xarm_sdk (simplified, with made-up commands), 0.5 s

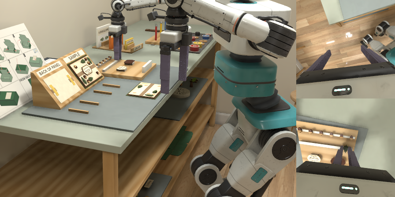R 498 -523 51, 0 0 -100, -43 -90 0, 20. L 400 345 206, 0 0 -100, -57 -82 0, 126. Base. Camera 671 1548 626, -15 -92 -36, -99 15 2
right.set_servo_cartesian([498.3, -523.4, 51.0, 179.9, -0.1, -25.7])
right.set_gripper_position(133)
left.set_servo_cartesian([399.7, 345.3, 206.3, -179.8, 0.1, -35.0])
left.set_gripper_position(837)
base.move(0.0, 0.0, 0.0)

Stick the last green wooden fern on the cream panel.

right.set_servo_cartesian([497.4, -520.9, 63.4, 179.9, -0.1, -25.7])
right.set_gripper_position(73)
left.set_servo_cartesian([399.9, 345.1, 206.3, -179.8, 0.2, -35.0])
